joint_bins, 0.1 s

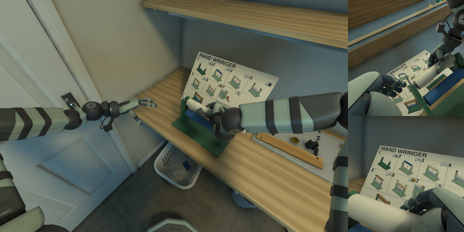R joints 124 22 48 117 49 48 46, 581 -93 158, 53 46 -71, 78 -58 21, 33, tips 13 16 105, 19 62 105, 3 61 105, -11 57 102. L joints 127 50 17 103 -37 -23 -62, 521 154 175, 11 -66 -74, -56 57 -60, 81, tips 13 10 103, 18 -89 104, 3 -89 105, -11 -90 102. Torso joints 735. Base. Camera 133 8 606, 67 6 -74, 9 -100 0

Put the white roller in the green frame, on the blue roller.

125 127 127 127 126 131 128 57 128 128 128 128 128 128 128 128 128 128 128 128 128 128 128 128 128 128 128 255 128 128 128 128 128 128 128 128 128 128 128 128 128 128 128 128
